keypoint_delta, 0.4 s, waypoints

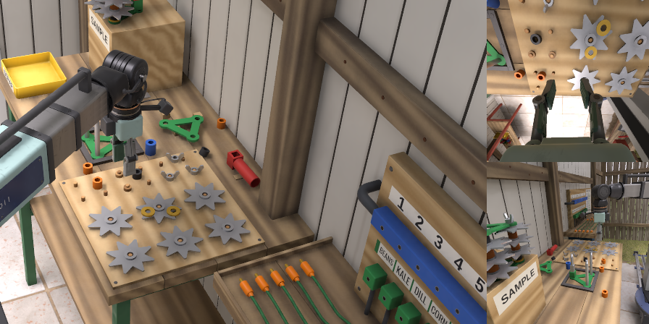R -152 1089 1356, 0 100 0, 52 0 -85, 42. Base. Camera 1184, 6 62 79, 100 -10 0

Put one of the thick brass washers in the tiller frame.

R554566464494500503507500501 B500500500
